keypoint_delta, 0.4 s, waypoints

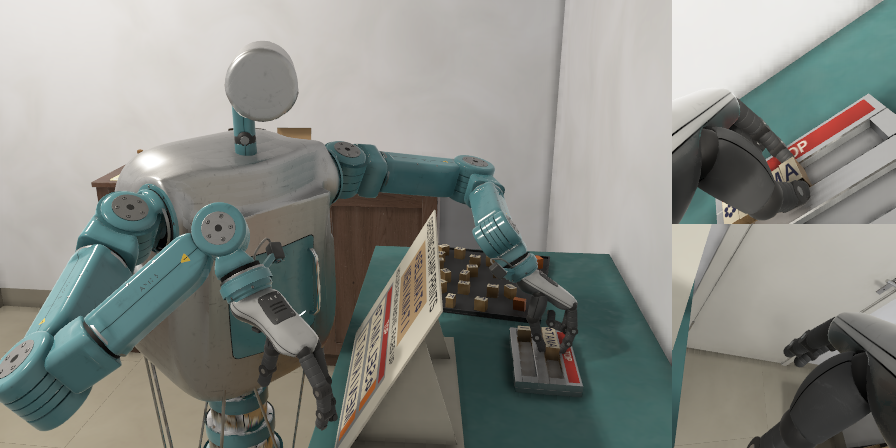R -65 473 732, 0 100 0, 71 0 -71, 96, tips 15 -12 123, 21 106 124, 4 106 125. L 372 612 1088, -4 98 -21, -98 0 18, 9, tips 15 -30 124, 15 -64 125, 6 -44 63. Base. Camera 650, -1 32 95, 100 3 0

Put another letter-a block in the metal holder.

L500500500495499501504499500t501503500i500497500m500500500
